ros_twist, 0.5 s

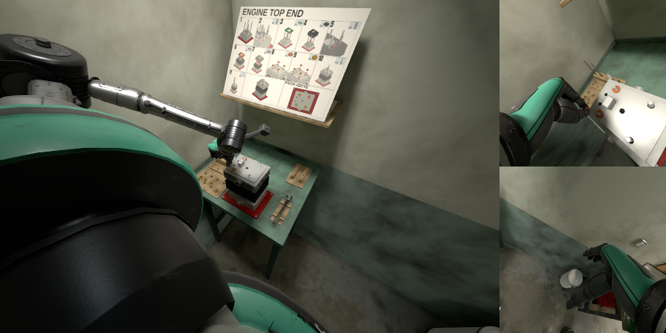R 378 -440 493, 0 0 -100, 100 0 0, 96, tips 15 -12 123, 21 106 124, 4 106 125, -13 107 122, -28 104 102. L 327 415 222, 1 7 -100, -31 -95 -7, 0, tips 14 -39 125, 17 -50 125, 7 -43 66, -10 -41 59, -21 -41 53. Base. Head 43 45. Camera 64 56 640, 51 48 -71, 68 -73 -1

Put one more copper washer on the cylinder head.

right_twist: {linear: {x: 0.000, y: 0.000, z: 0.000}, angular: {x: 0.00, y: 0.00, z: 0.00}}
right_gripper: {position: 0.096}
right_thumb: {thumb_x: 0.000, thumb_y: 0.000, thumb_z: 0.000}
right_index: {index_x: 0.000, index_y: 0.000, index_z: 0.000}
right_middle: {middle_x: 0.000, middle_y: 0.000, middle_z: 0.000}
right_ring: {ring_x: 0.000, ring_y: 0.000, ring_z: 0.000}
right_little: {little_x: 0.000, little_y: 0.000, little_z: 0.000}
left_twist: {linear: {x: 0.000, y: -0.001, z: 0.004}, angular: {x: 0.00, y: 0.00, z: 0.00}}
left_gripper: {position: 0.000}
left_thumb: {thumb_x: 0.000, thumb_y: 0.000, thumb_z: 0.000}
left_index: {index_x: 0.000, index_y: 0.000, index_z: 0.000}
left_middle: {middle_x: 0.000, middle_y: -0.002, middle_z: -0.003}
left_ring: {ring_x: -0.002, ring_y: -0.002, ring_z: -0.003}
left_little: {little_x: 0.000, little_y: 0.000, little_z: 0.000}
cmd_vel: {linear: {x: 0.000, y: 0.000}, angular: {z: 0.000}}
head: {pan: 0.00, tilt: 0.00}
